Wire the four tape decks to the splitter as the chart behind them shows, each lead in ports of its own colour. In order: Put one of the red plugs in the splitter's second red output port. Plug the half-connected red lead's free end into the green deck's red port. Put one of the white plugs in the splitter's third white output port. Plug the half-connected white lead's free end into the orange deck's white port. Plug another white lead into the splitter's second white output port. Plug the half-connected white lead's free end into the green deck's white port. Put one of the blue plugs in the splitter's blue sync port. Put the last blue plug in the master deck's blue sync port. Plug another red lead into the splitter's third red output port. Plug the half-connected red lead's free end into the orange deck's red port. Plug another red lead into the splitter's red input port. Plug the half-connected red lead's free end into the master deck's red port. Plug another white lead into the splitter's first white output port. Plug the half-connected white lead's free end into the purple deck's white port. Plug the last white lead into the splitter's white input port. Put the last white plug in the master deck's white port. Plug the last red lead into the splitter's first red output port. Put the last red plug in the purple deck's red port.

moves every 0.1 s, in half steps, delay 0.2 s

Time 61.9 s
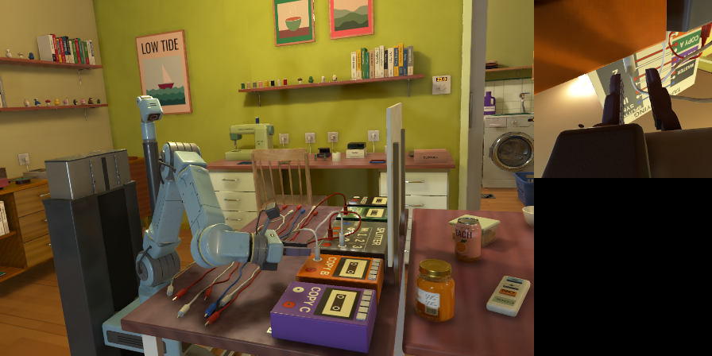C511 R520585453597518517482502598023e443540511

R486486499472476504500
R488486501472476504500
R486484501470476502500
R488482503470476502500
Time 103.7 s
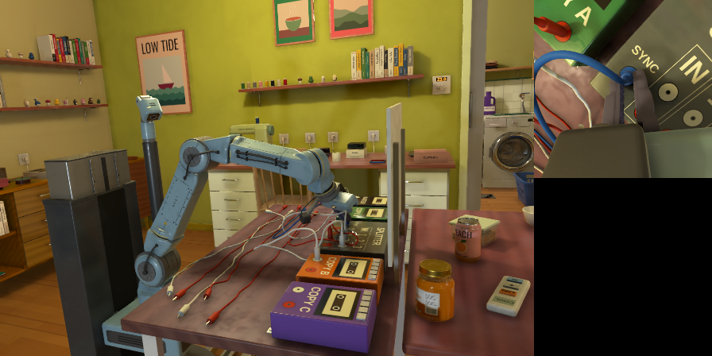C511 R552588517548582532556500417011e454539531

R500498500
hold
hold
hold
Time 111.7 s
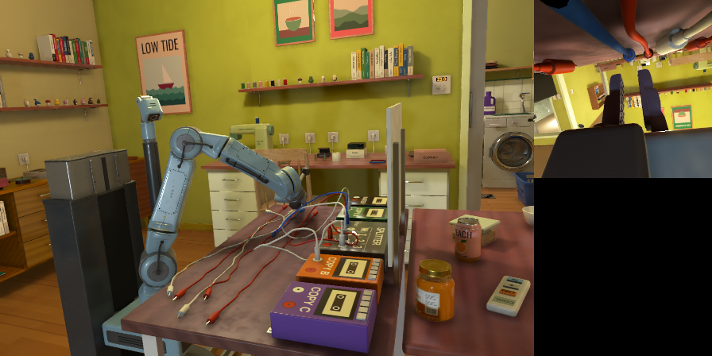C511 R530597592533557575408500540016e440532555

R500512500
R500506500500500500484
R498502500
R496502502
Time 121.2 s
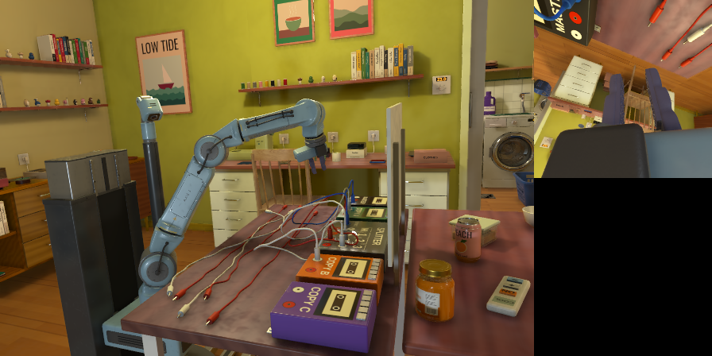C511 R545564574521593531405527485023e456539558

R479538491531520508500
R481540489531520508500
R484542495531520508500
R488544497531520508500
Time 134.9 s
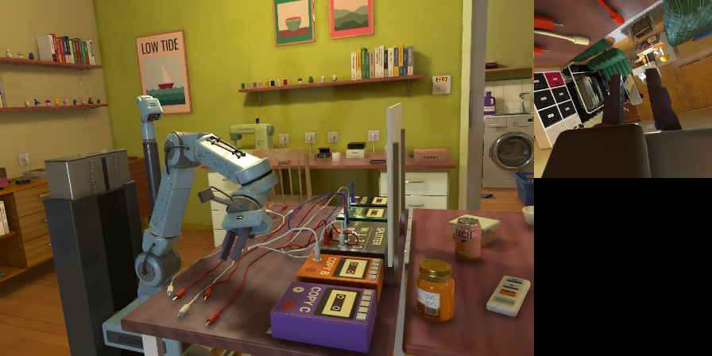C511 R476580432466565431579480442023e442535529

R493548484501478524500
R493536490501484514500
R498528492500492508500
R498514496
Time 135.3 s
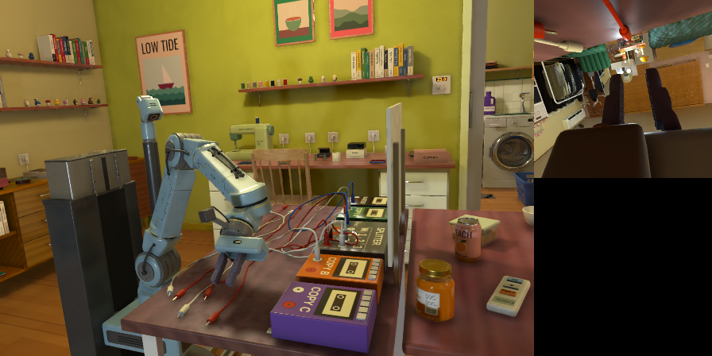C511 R473590427467558426590497457023e444536527

hold
hold
hold
R493510484500500500494
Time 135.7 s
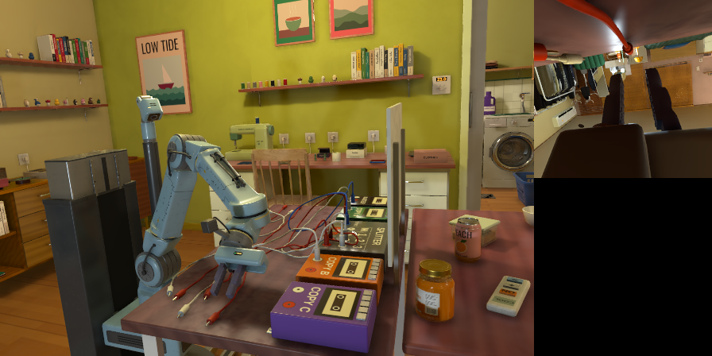C511 R473594426467557425592500460023e445536526

R486522467
R486532463
R491532474
R495528486
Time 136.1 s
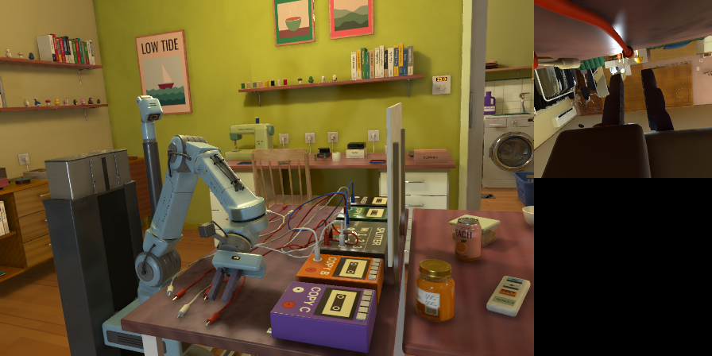C511 R471596422467557425592500460017e446537524

R498518494500500500483
R500510498
R502504498
hold
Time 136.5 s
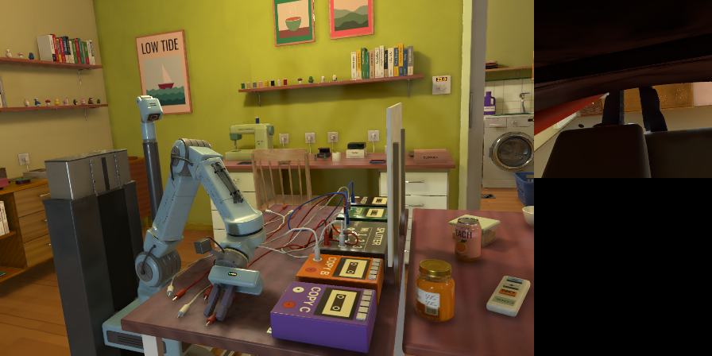C511 R470601419467557425592500460012e449540521

R502504498
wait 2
R504486498
R508466498504500496500
R508448500511506487500
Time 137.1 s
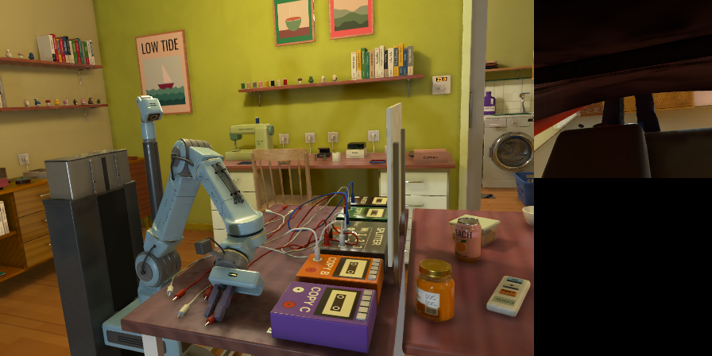C511 R470601419467557425592500460011e449540521

R510442501521512481500
R519444509525512477500
R525446519527512474500
R530452528527512474500
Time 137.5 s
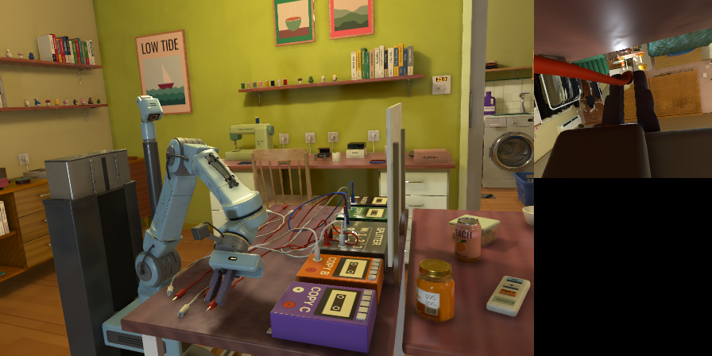C511 R472592418469566431590496456011e445538519

R534458532527514474500
R534462532525514475500
R534462532527514474500
R536462534527514474500
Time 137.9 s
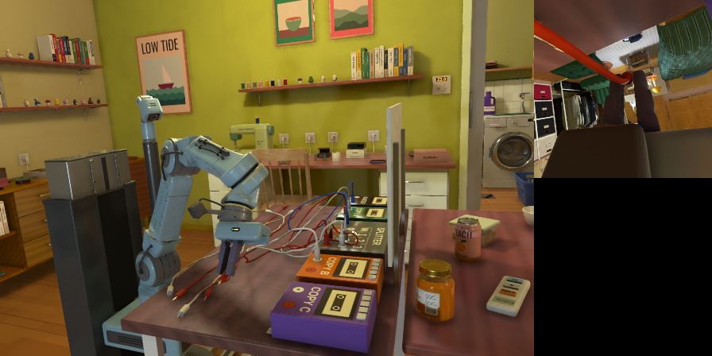C511 R477582423477581446585490448011e443538517

R540464534527512476500
R542468530527512476500
R544470530527514474500
R548476527527514474500
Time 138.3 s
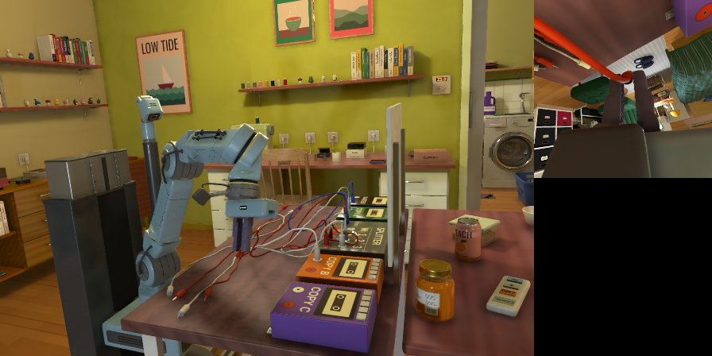C511 R486573431490594467576485437011e444540513

R551478525527514474500
R557484521527514474500
R557488519527512476500
R559492517527512476500
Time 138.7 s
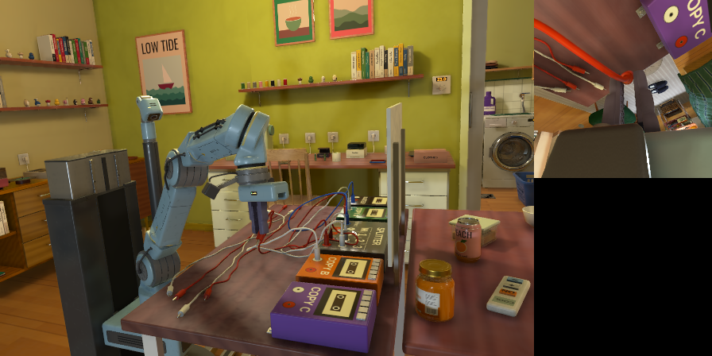C511 R496567437507599486566485426011e448545506

R561498515527514474500
R561504515527514474500
R555512513527514474500
R543526510525512475500
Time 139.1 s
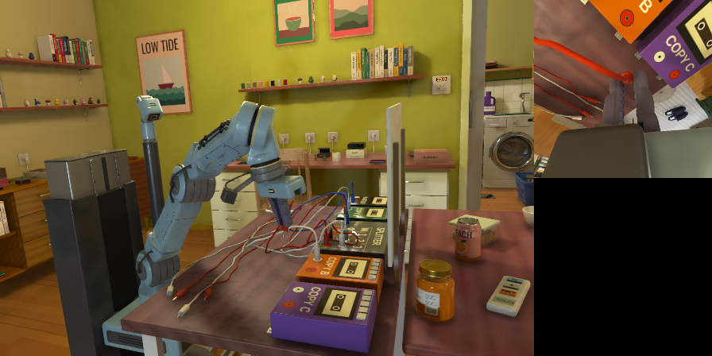C511 R509565441525597504556489418011e453554496

R528540506523512477500
R516550505521512479500
R506558502519512481500
R500550500513508487500
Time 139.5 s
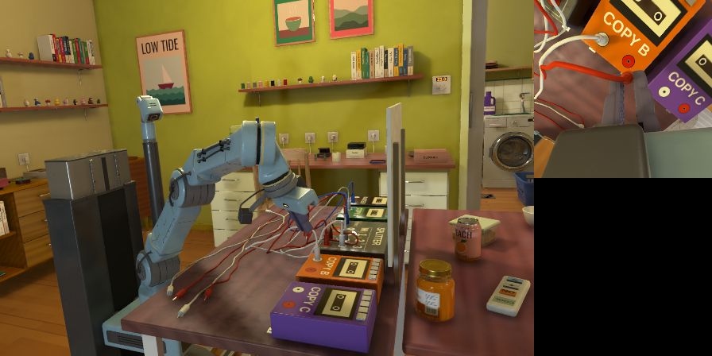C511 R518569443540590517548495413011e452554495

R498540500
R498522500
R500508500
R500502500
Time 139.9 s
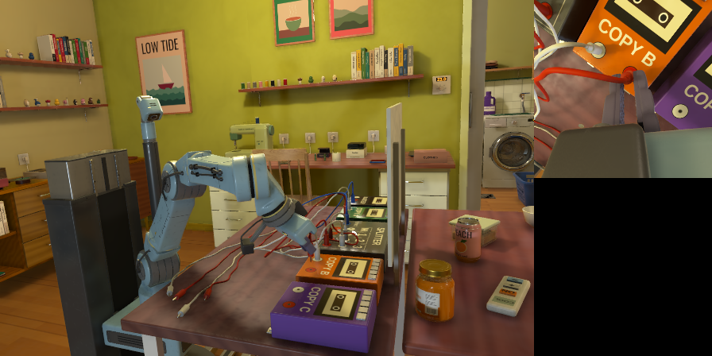C511 R520581444552582524542501409011e447550497

hold
hold
R498504500
R496510500
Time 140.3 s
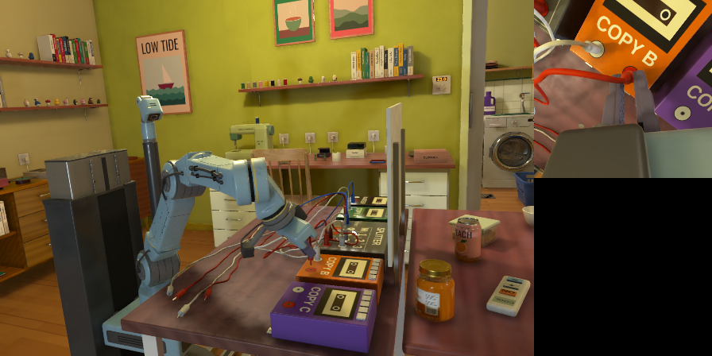C511 R520582444552582524542500409011e447550497

R498512500
R500512500e504500506
R500520500e506500506
R500530500
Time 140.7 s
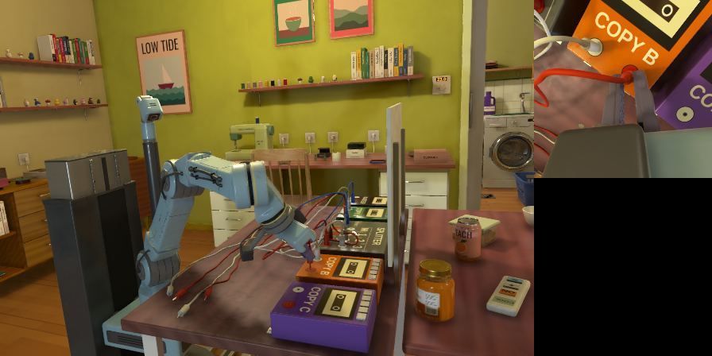C511 R519584444552582524542500409011e447550498

R500534500500500504500
R500532500502500506500
R500530500
hold
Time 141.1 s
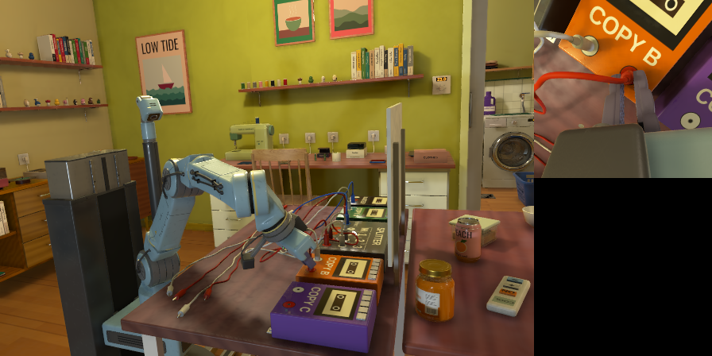C511 R519588444552582524542500409011e448549499

R498520500500500506500
R498504500500500504500
R498500500500500502500
R498498500
hold
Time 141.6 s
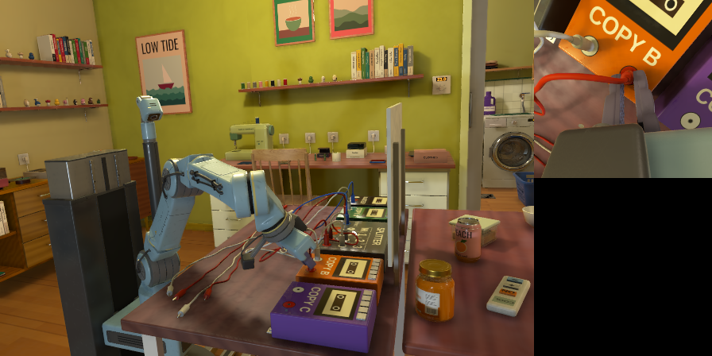C511 R519588444552582524542500409011e447550498

hold
R498498500500500500510
R498498500500500500508
hold
hold
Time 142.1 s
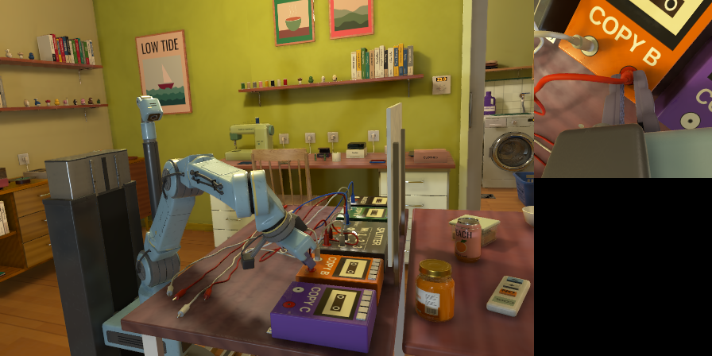C511 R519588444552582524542500409011e447549498

hold
R498498502
R496490502500500500504
R490476499
R482460493498498502500
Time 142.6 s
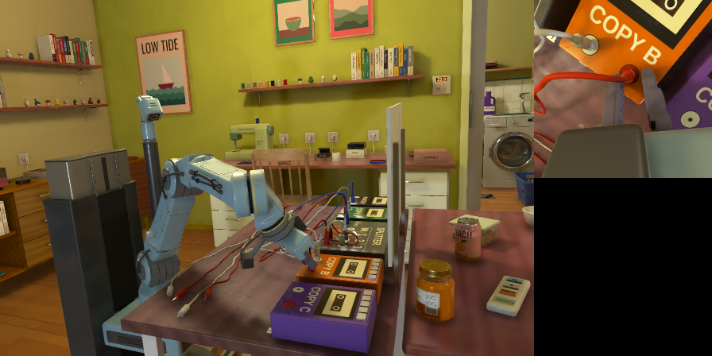C511 R519588444552582524542500409019e447549499

R473444487492494506500
R469436486485490511500
R469442488479486515500
R470450494475484517500
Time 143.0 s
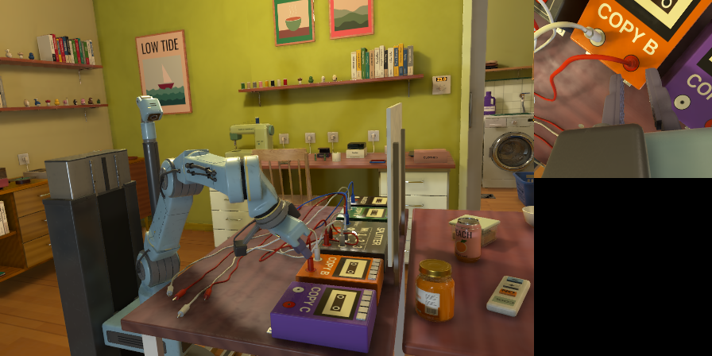C511 R515580443550584523544498410023e446549498

R466456498473482520500
R460458502471482520500
R456464506471482520500
R453470513471482520500
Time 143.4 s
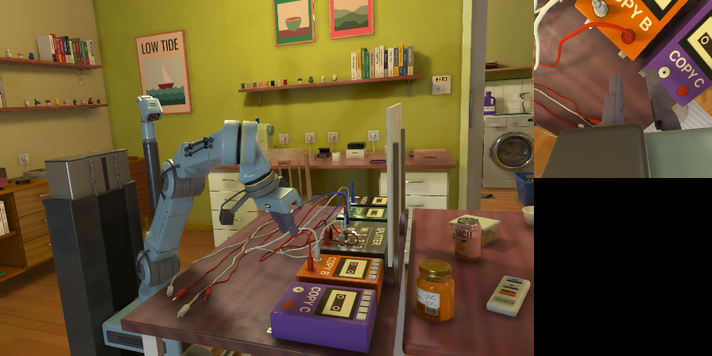C511 R508568441537592512554489417023e446549498

R451478517473482520500
R447482519473484520500
R447490519471484520500
R447498519471482520500
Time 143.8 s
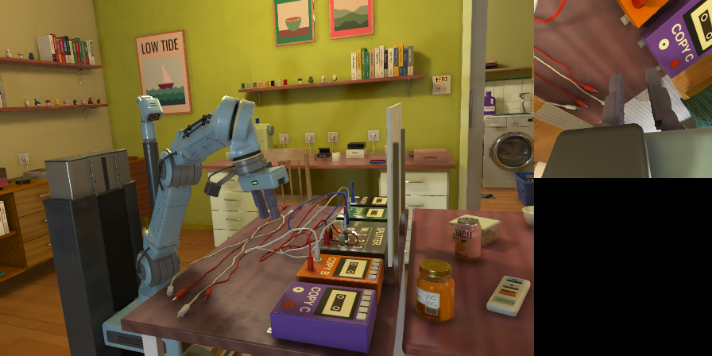C511 R499562443524597497565482427023e443543507

R447508519471482520500
R449518517471482520500
R451526517471482520500
R453532517473484520500
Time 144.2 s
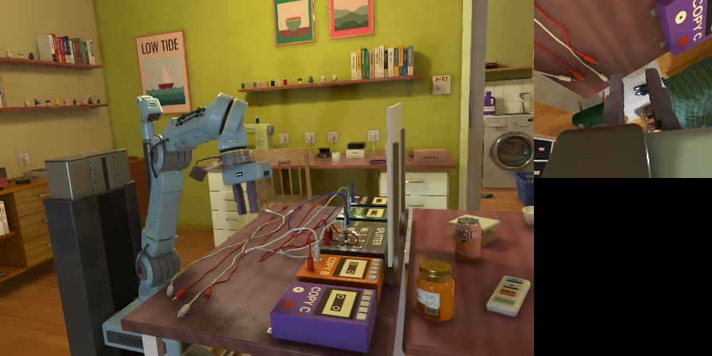C511 R486561447510597477578478442023e434534521

R457534516473484520500
R459536514471482520500
R461538512471482520500
R465540512473482520500
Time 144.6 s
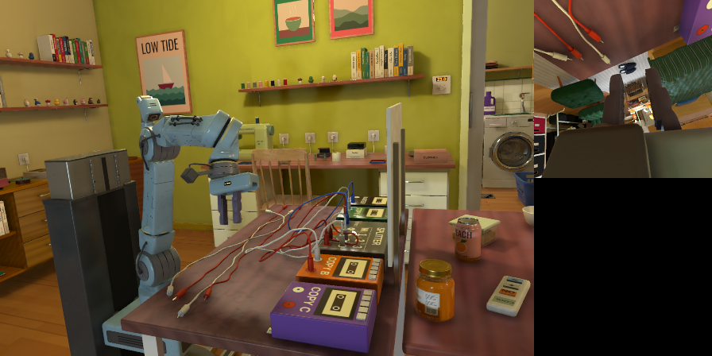C511 R476568451500591457588480457023e423529533

R466544510473484520500
R468546506471484520500
R474550501471482520500
R482552497473484520500
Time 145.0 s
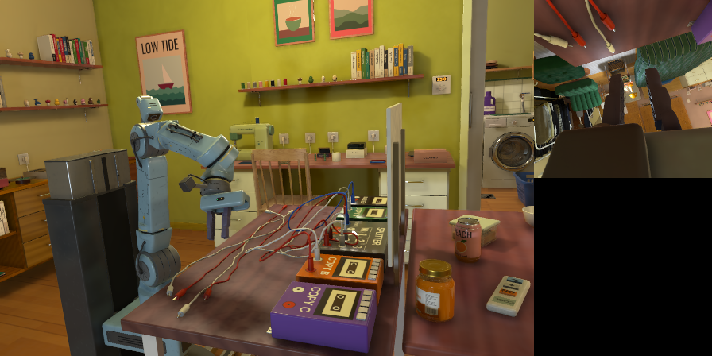C511 R468576453494579439595486473023e415527542

R489552491475484517500
R495548488477486515500
R499538490485490511500
R502526494
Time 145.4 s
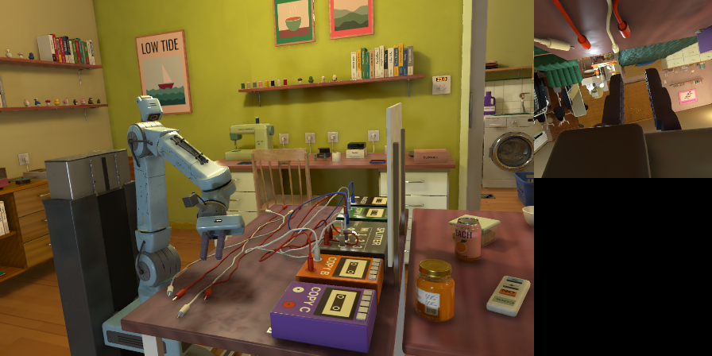C511 R464586453492565425599495485023e412526543

R498512498498498500500
hold
R500500500
hold
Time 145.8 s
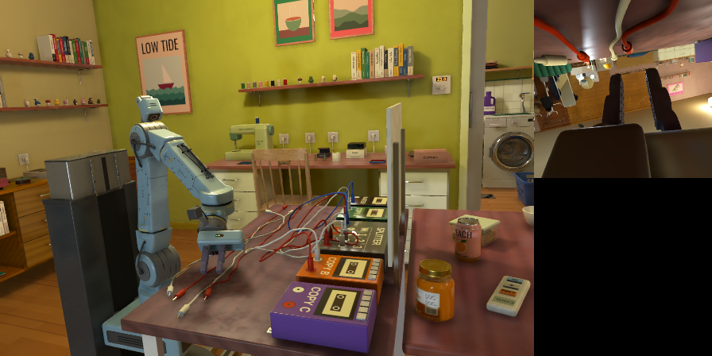C511 R464594451494558419600500492023e415527542

R500502494500500500494
R499512478
R498524464
R498532464
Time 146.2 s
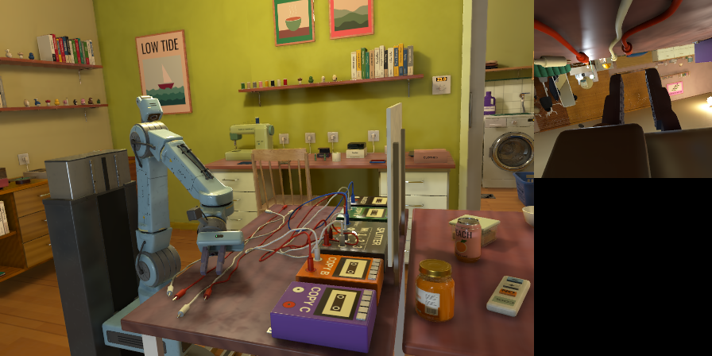C511 R464594451494557418600499492023e415527542

R499530474
R501526486
R500516496500500500483
R502506500
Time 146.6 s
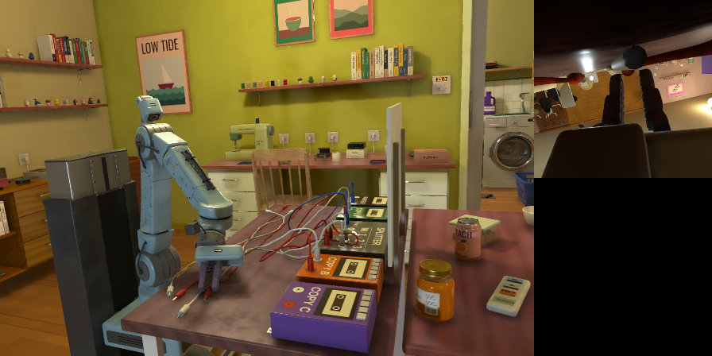C511 R463600444494557418600500492017e420528536

R502502500
hold
hold
hold
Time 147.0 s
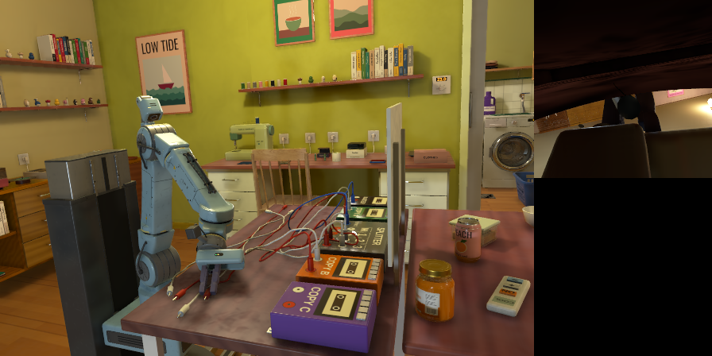C511 R464602443494557418600500492011e422528535

hold
R504482498
R506462500502500500500
R512442505512506493500
R519432515521512489500
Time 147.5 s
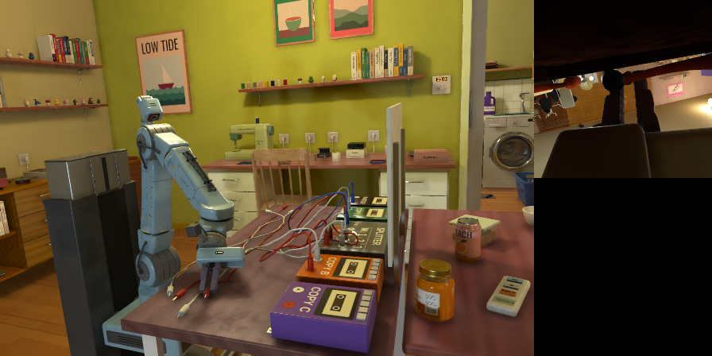C511 R464599443494558419600500492011e421528536

R532436534527514484500
R541450554529514482500
R546460568529514482500
R546466572529514484500
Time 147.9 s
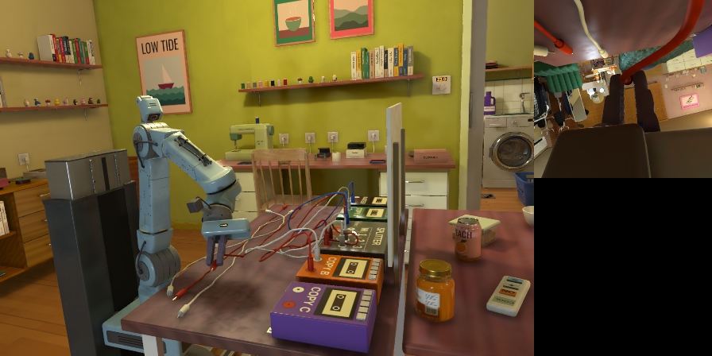C511 R469586448493570429598492483011e418527539

R546466572529514484500
R546466574531516484500
R548468571531516484500
R552470569531516482500
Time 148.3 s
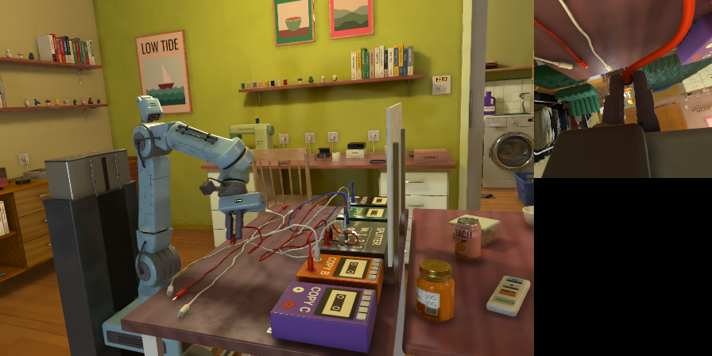C511 R478579462496583444595486472011e418527541

R556472567529516482500
R558474565529516484500
R563478561529514484500
R569480556529514482500
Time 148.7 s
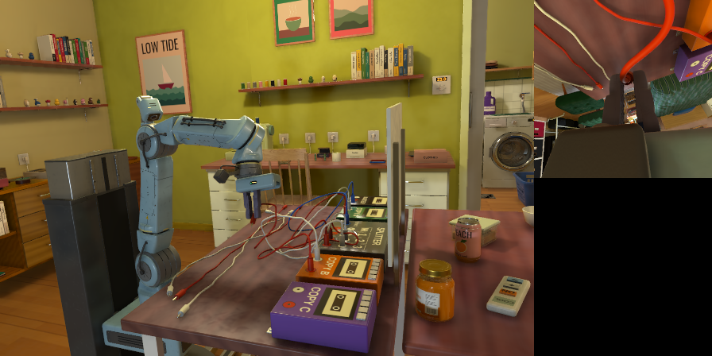C511 R491571479504594467588481456011e421527540

R573482554529516482500
R577486550529516482500
R579490546531514482500
R580492542531514482500
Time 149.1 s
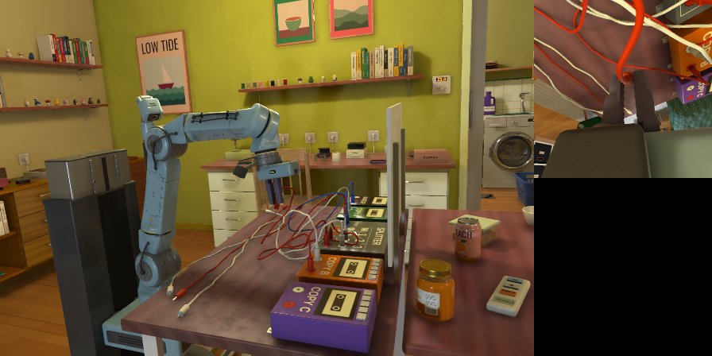C511 R504568490512598485581481444011e428529537

R584496537529516484500e546520469
R586498535529516484500
R586498531529516482500
R586498533529514480500
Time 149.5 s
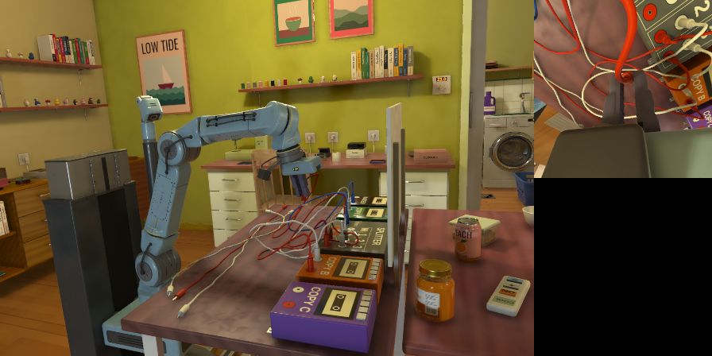C511 R522566499524597505572486432011e438533531

R574518528529514482500
R561544525529516482500
R537562514525514485500
R514570505521512487500
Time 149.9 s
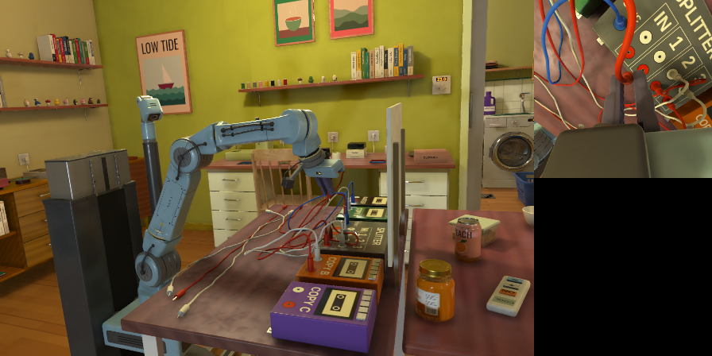C511 R541568507539589524562494422011e448538526

R500560498512508491500
R498542500
R498520500500500500500
hold
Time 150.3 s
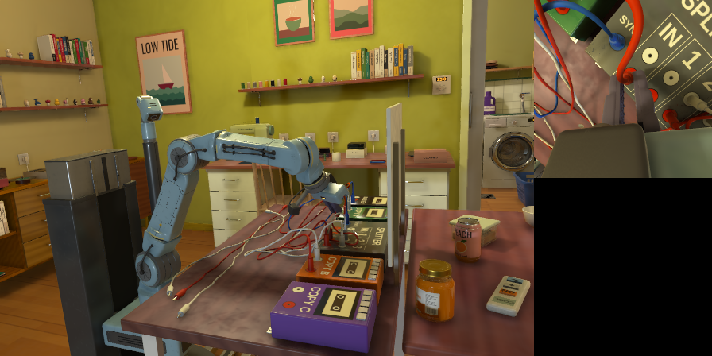C511 R545581508548582532556500417011e446537525

hold
hold
R498506498
R498512498
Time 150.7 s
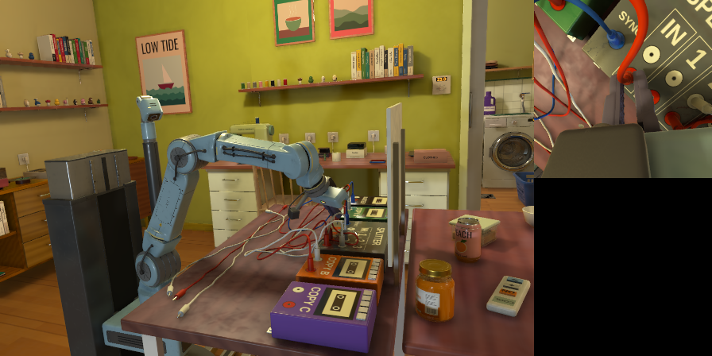C511 R544583508548582532556500417011e446537525

R498514498
R500516500
R500524500
R500532500500500502500
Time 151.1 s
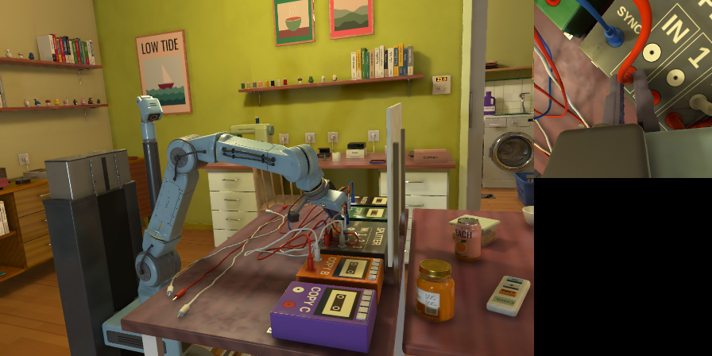C511 R544585508548582532556500417011e446537525

R500536500500500504500
R500532500500500506500
R500532498
R500530498
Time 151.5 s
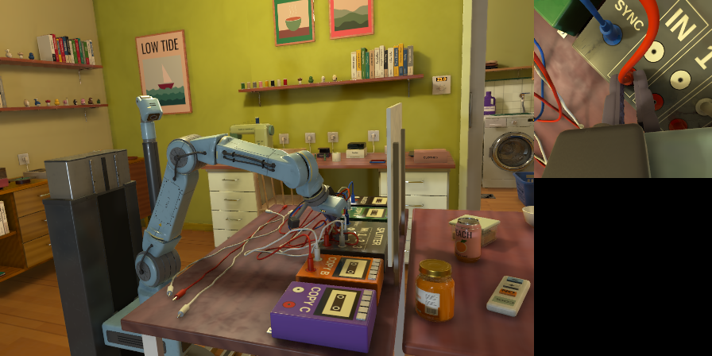C511 R544588508548582532556499417011e446537524

R500516498500500506500
R500502500500500504500
R500500500
hold
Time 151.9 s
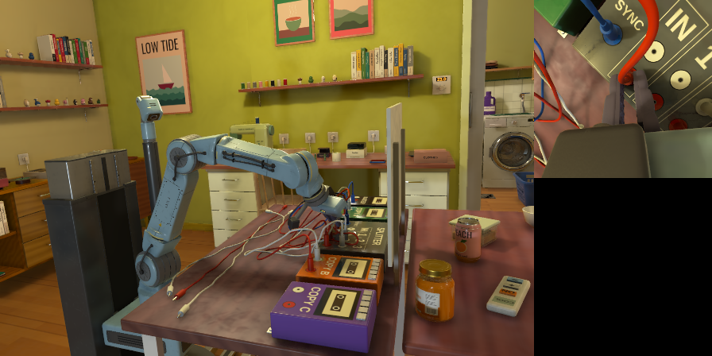C511 R544588508548582532556499417011e446537524

hold
R500500498500500500510
R500500498500500500508
hold
hold
